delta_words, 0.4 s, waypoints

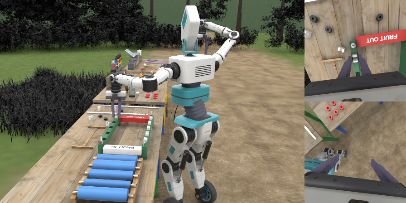R 431 294 2416, 0 100 0, 77 0 64, 128. L -231 630 1717, 0 100 0, 100 0 -8, 29. Base. Camera 721, 0 29 96, 100 -1 0

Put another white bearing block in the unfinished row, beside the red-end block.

R up 1 L left 1 up 18 away 2 cw 1 B500500500
